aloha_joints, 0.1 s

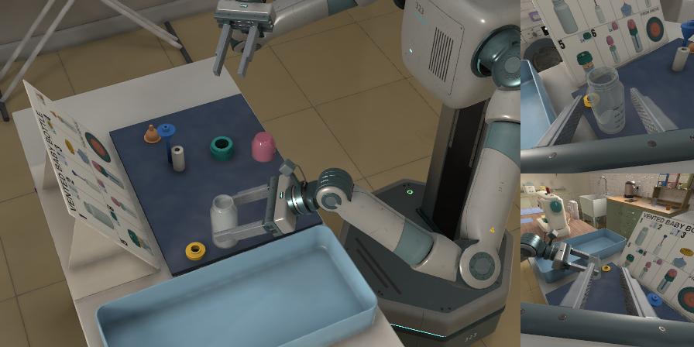R joints 55 27 -19 129 -120 86 25, 624 -82 278, 64 68 -37, 69 -71 -12, 46. L joints 45 35 -35 109 -134 60 12, 758 141 81, 73 -50 -47, -57 -82 0, 83. Torso joints 647. Base. Camera 1199 1147 1391, -32 -61 -73, -88 47 -1
[0.778, 0.607, -0.602, 1.903, -2.335, 1.048, 0.214, 0.65, 0.957, 0.465, -0.330, 2.258, -2.103, 1.507, 0.444, 0.36, 0.647, 0.000, 0.000, 0.000]

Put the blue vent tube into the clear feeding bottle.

[0.781, 0.598, -0.607, 1.890, -2.340, 1.045, 0.211, 0.39, 1.047, 0.461, -0.443, 2.147, -2.188, 1.636, 0.484, 0.36, 0.647, 0.000, 0.000, 0.000]
